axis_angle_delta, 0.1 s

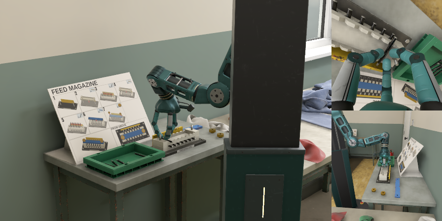R 290 314 66, -10 10 -99, -73 67 14, 13, tips 0 -15 153, 13 7 152, -13 7 152. Base. Camera -1674 256 707, 96 3 -27, 3 -100 0

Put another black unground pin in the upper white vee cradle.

position: 0.0 0.0 0.5; rotation: 0.72 -0.69 0.00 0.7; gripper: 1.5; thumb: 0.0 0.0 0.0; index: 0.1 0.0 0.1; middle: 0.0 0.0 0.0
base: 0.0 0.0 0.0
